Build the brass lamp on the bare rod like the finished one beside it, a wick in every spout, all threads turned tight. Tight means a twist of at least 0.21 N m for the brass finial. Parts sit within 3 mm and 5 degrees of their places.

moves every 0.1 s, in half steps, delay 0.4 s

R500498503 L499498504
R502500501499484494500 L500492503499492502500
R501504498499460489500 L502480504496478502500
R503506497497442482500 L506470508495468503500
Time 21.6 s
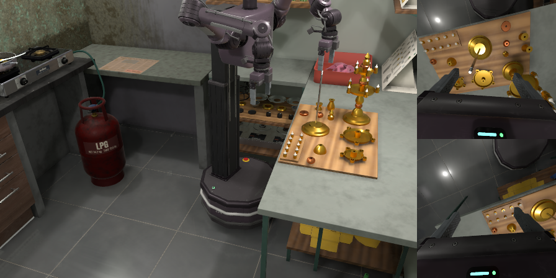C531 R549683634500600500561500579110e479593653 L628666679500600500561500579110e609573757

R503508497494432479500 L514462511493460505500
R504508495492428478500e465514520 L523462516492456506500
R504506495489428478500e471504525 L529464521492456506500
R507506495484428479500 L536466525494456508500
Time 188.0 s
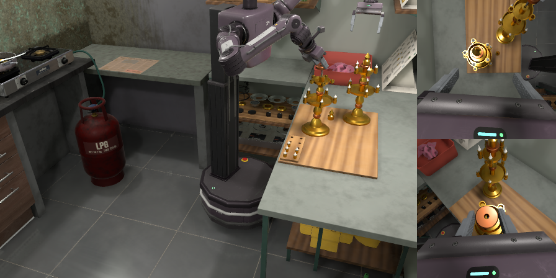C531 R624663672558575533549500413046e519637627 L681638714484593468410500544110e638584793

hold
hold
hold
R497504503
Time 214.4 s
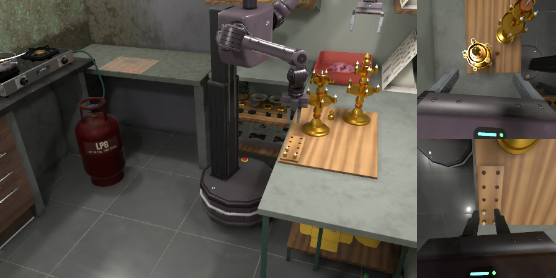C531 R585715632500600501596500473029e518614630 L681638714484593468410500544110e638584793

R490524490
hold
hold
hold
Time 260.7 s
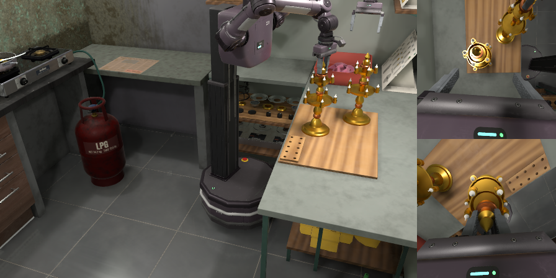C531 R623670672500600500415500447031e550586655 L681638714484593468410500544110e638584793

R499498502500608500500e505500504
R499498502500608500500e504502501
R499496502500608500500e504502501
R499496502500608500500e506504499
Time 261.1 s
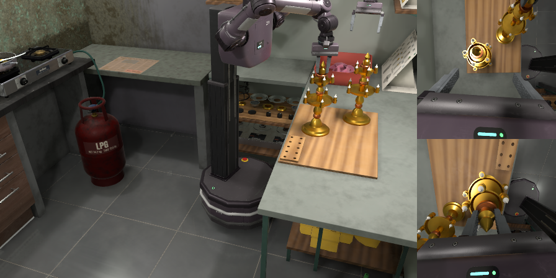C531 R623670672500600500403500526031e550586655 L681638714484593468410500544110e638584793

R499496502498608499500e504502501
R499496502498608499500e504504501
R499496502500608500500
R499496502500600500513e507504501
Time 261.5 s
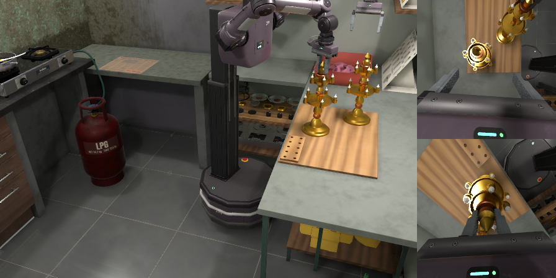C531 R623670672500600500453500588031e550586655 L681638714484593468410500544110e638584793

R499496502498564499500
hold
hold
hold
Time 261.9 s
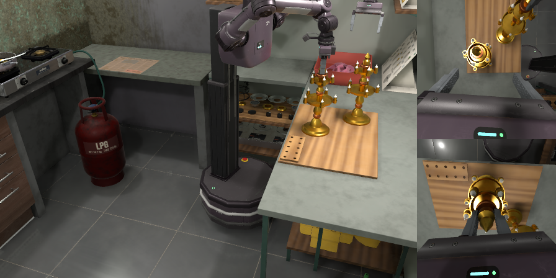C531 R623671672500600500532500595031e551588654 L681638714484593468410500544110e638584793

R497498500500500500500
R496500499500492500500e502496507
R496500499500454500500e501488514
R496500499500414500500
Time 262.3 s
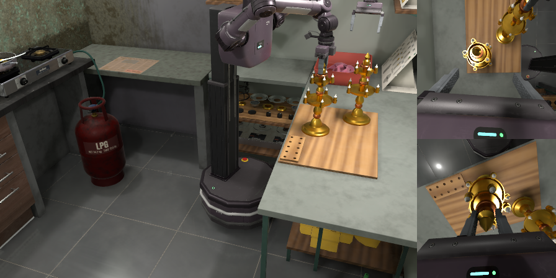C531 R624670672500600500557500582042e550587654 L681638714484593468410500544110e638584793

R497498500500396500500
R496500502500392500500e501480524
R497498500500392500500
R496498499500392500500
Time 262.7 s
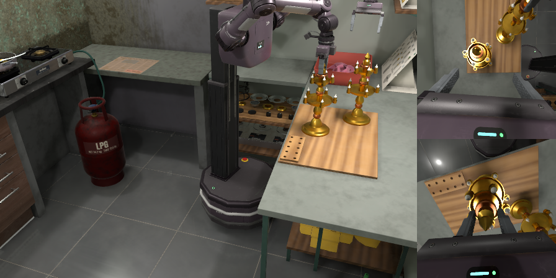C531 R624670672500600500545500590044e550586656 L681638714484593468410500544110e638584793

R497500500500392500500
R497500500500392500500
R497498500500392500500e505500504
R497498500500392500500e507508495
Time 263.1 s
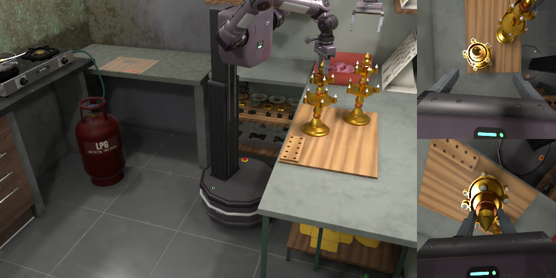C531 R624670672500600500466500594044e549581660 L681638714484593468410500544110e638584793

R497500500500394500500
R496498499500392500500e504500501
R496498502500392500500
R497500500500392500500e504502501
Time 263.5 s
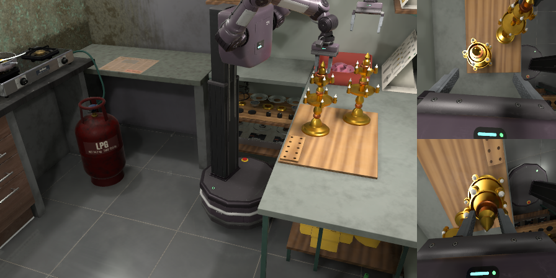C531 R623670672500600500408500539044e548579663 L681638714484593468410500544110e638584793

R497498500500392500500e507508495
R497498500500392500500
R497500500500392500500e503500503
R497498500500392500500e505508494
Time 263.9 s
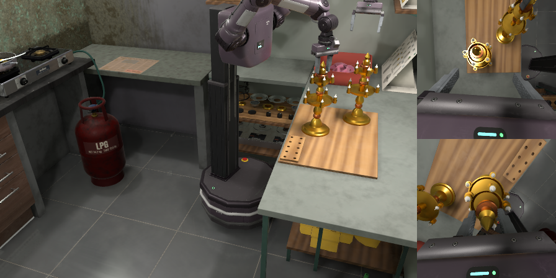C531 R623670672500600500408500460044e548579663 L681638714484593468410500544110e638584793

R497498500500392500500
R497500500500392500500e503500503
R497500500500392500500e505508494
R496498499500392500500e505504497
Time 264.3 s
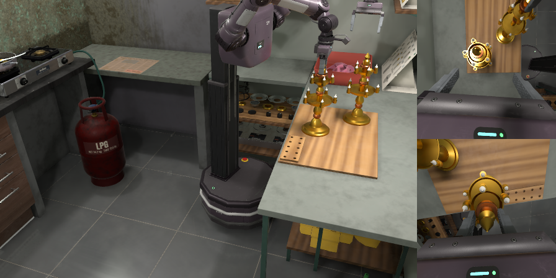C531 R623670672500600500467499406044e548579663 L681638714484593468410500544110e638584793

R496498499500392500500e506500502
R497498500500392500500e506504499
R497500500500392500500e506504502
R497500500500392500460e506500505
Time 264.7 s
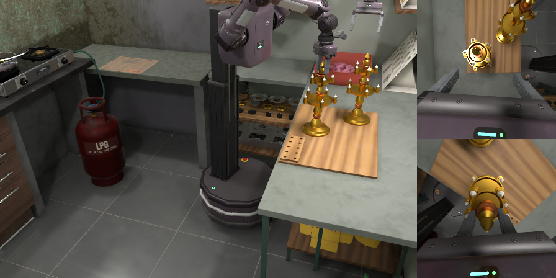C531 R623670672500600500547500412044e548579663 L681638714484593468410500544110e638584793

R497498500500392500460
R497498500500400500460
R497498500500438500500
R497498500500478500467
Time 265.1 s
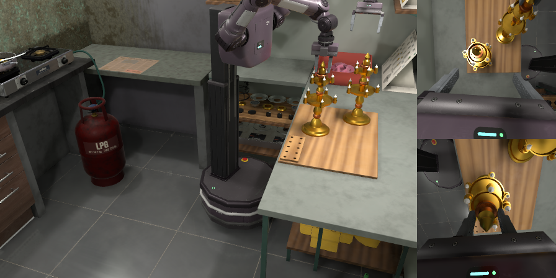C531 R623670672500600500596500474044e548579663 L681638714484593468410500544110e638584793

hold
hold
hold
hold
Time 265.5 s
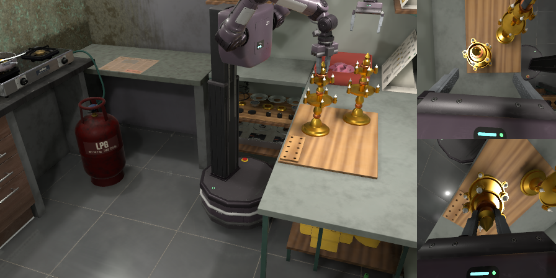C531 R623670672500600500592500540031e547576666 L681638714484593468410500544110e638584793

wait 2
R499498502500546500500
R499498502500592500500
R497498500500608500500
R497498500500608500500
R499498502500608500500
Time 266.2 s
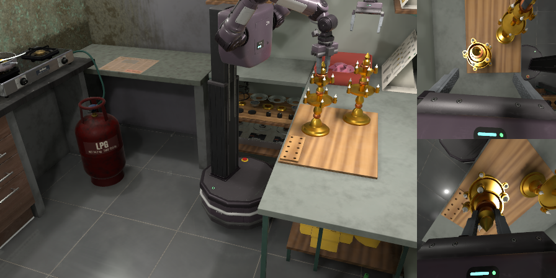C531 R623670672500600500591500541031e547576666 L681638714484593468410500544110e638584793

R499498502501608498500
R499498502501608498500
R499498502501608498500
R497498500500608500500e510518488
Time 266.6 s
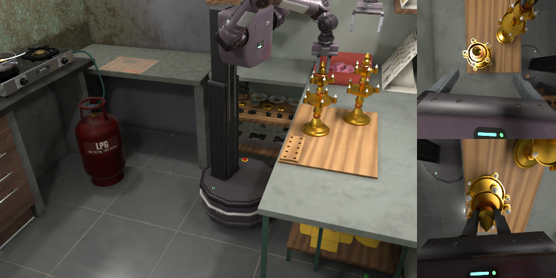C531 R623670672500600500595500469031e548581661 L681638714484593468410500544110e638584793

R497498500500608500500e506506499
R497498500498608499500e503498505
R499498502498608499500e506500502
R499498502498608499500e506502502
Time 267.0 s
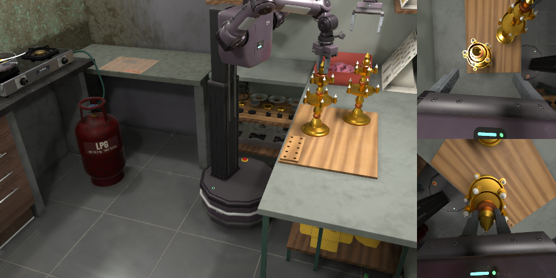C531 R623670672500600500542500409031e550586656 L681638714484593468410500544110e638584793

R497498500498608499500e506502502
R497498500498608499500e503498505
R499498502500610500500e506502502
R499498502500608500500e506502502
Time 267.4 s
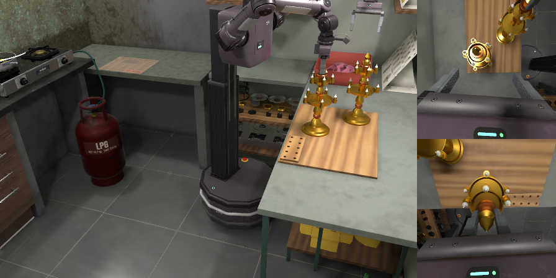C531 R623670672500600500462500408031e550586655 L681638714484593468410500544110e638584793

R499498502500608500500e506502502
R499498502500608500500e505500504
R499498502500608500500e504504501
R499498502500608500500e506502502
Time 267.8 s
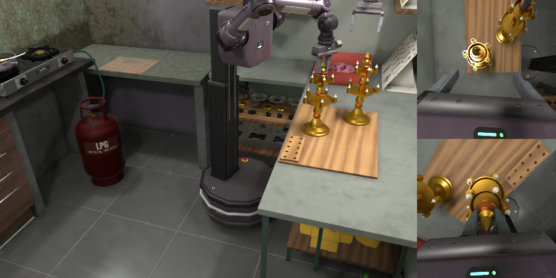C531 R623670672500600500406500465031e550586655 L681638714484593468410500544110e638584793

R499498502500608500500e505498504
R499498502500608500500e506502502
R499498502500610500500e506502502
R499498502500608500500e506504499
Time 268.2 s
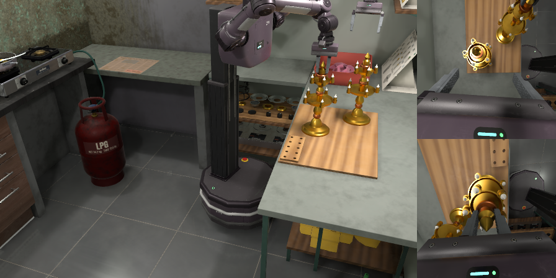C531 R623670672500600500410500545031e550586655 L681638714484593468410500544110e638584793

R499496502500608500500e506502502
R499496502500608500500e507504501
R499496502498600499513
R499496502498562499500
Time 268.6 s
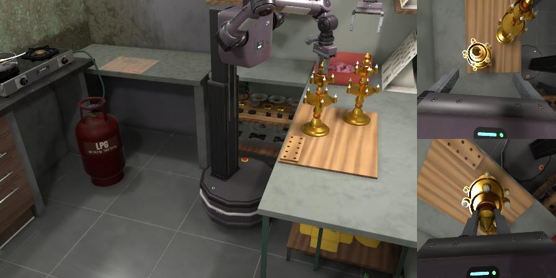C531 R623670672500600500472500596031e550586655 L681638714484593468410500544110e638584793

R499496502500522500500
hold
hold
hold
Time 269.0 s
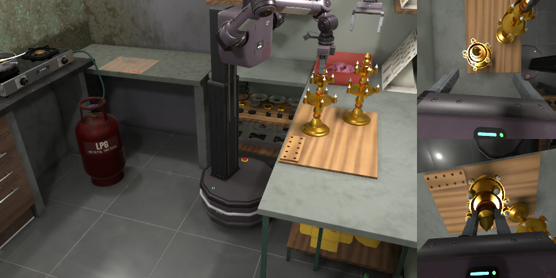C531 R623670672500600500549500587031e550588654 L681638714484593468410500544110e638584793

R496500499500492500500
R496500499500454500500e501490511
R496500499500414500500
R497498500500396500500e498480522
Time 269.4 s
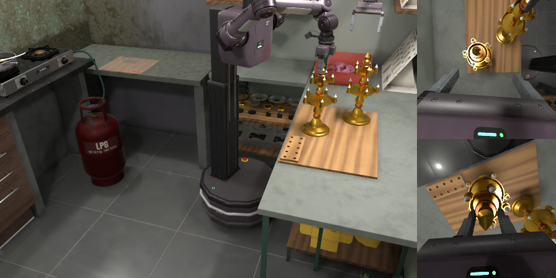C531 R624670672500600500557500582044e551588654 L681638714484593468410500544110e638584793

R497498500500394500500
R496498502500392500500
R497500500500392500500e498480524
R497500500500392500500
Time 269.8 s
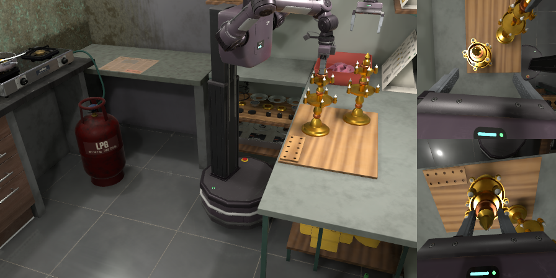C531 R624670672500600500527500596044e550586656 L681638714484593468410500544110e638584793

R497498500500392500500
R496498499500392500500e502494510
R496498499500392500500e506502499
R497500500500392500500e505506497
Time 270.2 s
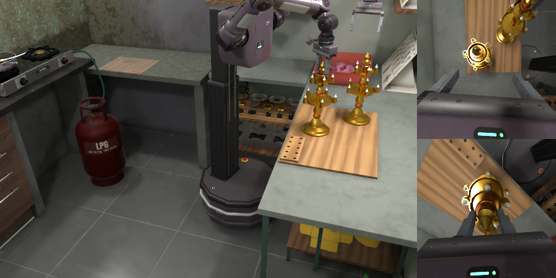C531 R624670672500600500448500585044e549581660 L681638714484593468410500544110e638584793

R497500500500392500500
R497498500500392500500e504502501
R497498500500392500500
R497500500500392500500e504502501
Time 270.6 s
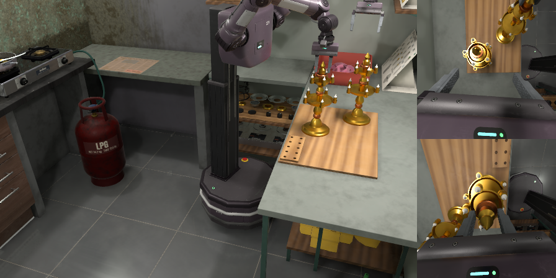C531 R623670672500600500402500520044e548579663 L681638714484593468410500544110e638584793

R497498500500392500500e505506494
R497498500500394500500
R497500500500394500500e503500503
R496500502500392500500e505508494
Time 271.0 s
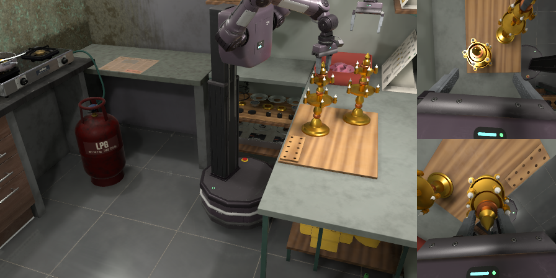C531 R624670672500600500419500442044e548579663 L681638714484593468410500544110e638584793

R496498499500392500500
R497498497500392500500e505500504
R497498500500392500500e507508495
R497500500502392501500e507506498
